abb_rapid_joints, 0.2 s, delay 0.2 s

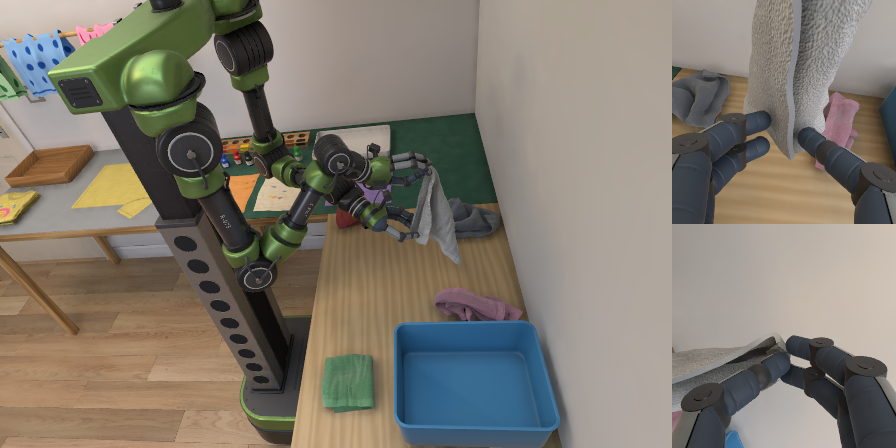R joints -25 -3 142 1 -97 21, 530 -46 411, 96 20 -17, 22 -22 95, 0, tips 0 -4 142, 12 10 147, -12 3 143. L joints -44 -12 116 -6 -39 118, 490 -41 213, 84 7 -53, 8 -100 0, 21, tips 0 20 146, 12 -19 147, -12 -18 146. Torso joints 718. Base. Camera 508 -933 1062, -18 73 -66, 98 9 -17
T_ROB_R: MoveAbsJ [-24.6,-2.8,141.7,1.2,-96.8,21.3], vmax, fine, tool0;
T_ROB_R: g_MoveTo 0.0;
T_ROB_R: Set_thumb [0.0,-3.9,141.7];
T_ROB_R: Set_index [11.5,10.0,146.7];
T_ROB_R: Set_middle [-11.5,2.9,143.5];
T_ROB_L: MoveAbsJ [-43.9,-12.2,116.5,-5.7,-38.5,118.1], vmax, fine, tool0;
T_ROB_L: g_MoveTo 21.2;
T_ROB_L: Set_thumb [0.0,19.8,145.6];
T_ROB_L: Set_index [11.5,-18.7,146.7];
T_ROB_L: Set_middle [-11.5,-18.4,146.4];
Set_torso [717.8];
Set_base [0.0,0.0,0.0];

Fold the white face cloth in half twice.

T_ROB_R: Set_thumb [0.0,3.6,138.5];
T_ROB_R: Set_index [11.5,-1.8,141.5];
T_ROB_R: Set_middle [-11.5,-1.2,141.9];
T_ROB_L: MoveAbsJ [-42.4,-13.8,117.8,-3.5,-38.2,115.7], vmax, fine, tool0;
T_ROB_L: g_MoveTo 21.6;
T_ROB_L: Set_thumb [0.0,20.6,145.8];
T_ROB_L: Set_index [11.5,-18.6,146.1];
T_ROB_L: Set_middle [-11.5,-17.9,146.6];
Set_base [0.1,0.0,0.0];
